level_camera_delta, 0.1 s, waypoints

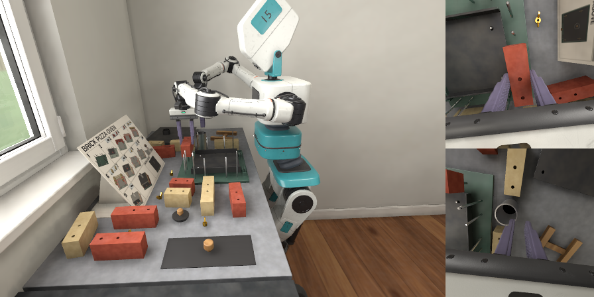R -127 381 1323, 0 100 0, -2 0 100, 22. L -189 402 1102, 0 100 0, -100 0 -2, 44. Base. Camera 521, -1 37 93, 100 3 0

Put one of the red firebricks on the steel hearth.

R501499499500499500500 L500546500501500500490 B501500500
